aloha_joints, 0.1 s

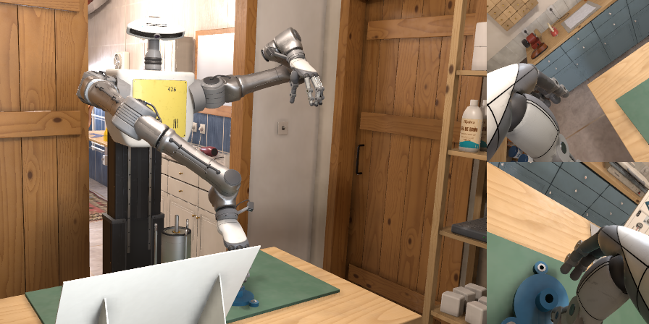R joints 81 21 -105 56 -122 50 -90, 747 -51 87, 0 0 -100, 97 -25 0, 46, tips 13 20 134, 26 82 135, 7 82 135, -11 44 72. L joints 69 97 -40 136 87 -80 62, 521 341 553, 0 0 -100, -100 0 0, 104, tips 9 10 133, 25 -112 135, 7 -113 135, -11 -113 131. Torso joints 928. Base. Camera 1878 -829 626, -81 56 -16, 56 83 4
[1.212, 1.695, -0.690, 2.373, 1.514, -1.397, 1.075, 1.00, 0.009, 0.010, 0.133, 0.025, -0.112, 0.135, 0.007, -0.113, 0.135, -0.011, -0.113, 0.131, 1.414, 0.363, -1.825, 0.972, -2.125, 0.868, -1.572, 0.44, 0.013, 0.020, 0.134, 0.026, 0.082, 0.135, 0.007, 0.082, 0.135, -0.011, 0.044, 0.072, 0.928, 0.000, 0.000, 0.000]

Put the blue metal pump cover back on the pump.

[1.212, 1.695, -0.690, 2.372, 1.514, -1.397, 1.074, 1.00, 0.009, 0.010, 0.133, 0.025, -0.112, 0.135, 0.007, -0.113, 0.135, -0.011, -0.113, 0.131, 1.406, 0.357, -1.827, 0.962, -2.131, 0.861, -1.569, 0.45, 0.014, 0.019, 0.134, 0.025, 0.081, 0.136, 0.007, 0.082, 0.135, -0.011, 0.044, 0.072, 0.927, 0.000, 0.000, 0.000]
